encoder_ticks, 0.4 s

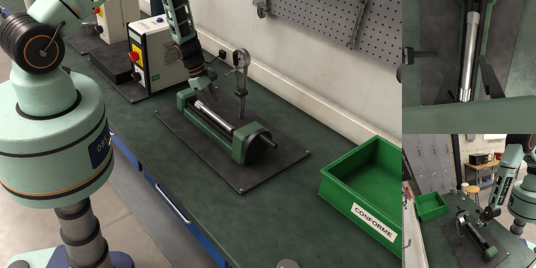R joints -50 57 0 109 -83 26 -21, 449 341 132, 44 -16 -88, -47 -88 -8, 32. Torso joints 409. Camera 577 -789 919, -12 77 -63, 99 15 0
1481,2698,2049,3284,1107,2346,1807,32,409

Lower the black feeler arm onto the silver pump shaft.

1476,2591,2017,3391,886,2276,1796,35,409
